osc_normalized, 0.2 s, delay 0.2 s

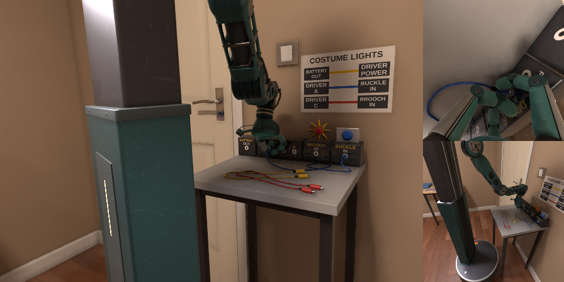R 464 279 20, 31 13 -94, 87 36 34, 21, tips 0 29 104, 12 7 134, -12 7 134. Base. Camera -265 -487 273, 52 84 -18, 84 -54 -5

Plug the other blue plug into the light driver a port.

[0.026, 0.010, 0.000, 0.000, 0.000, 0.000, 0.92, 0.000, 0.000, 0.000, 0.000, 0.000, 0.000, 0.000, 0.000, 0.000, 0.000, 0.000, 0.000]
